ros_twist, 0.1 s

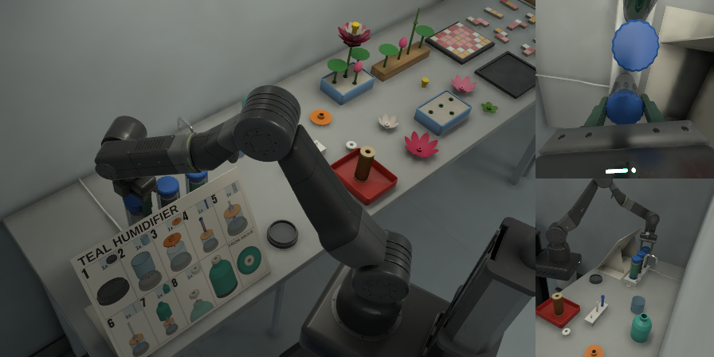R 636 110 162, 0 0 -100, -99 11 0, 57. Base. Camera -10 719 1251, 30 -59 -75, -86 -51 6

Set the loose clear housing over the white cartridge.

twist: {linear: {x: 0.005, y: -0.006, z: -0.004}, angular: {x: 0.00, y: 0.00, z: -2.11}}
gripper: {position: 0.047}
cmd_vel: {linear: {x: 0.000, y: 0.000}, angular: {z: 0.00}}
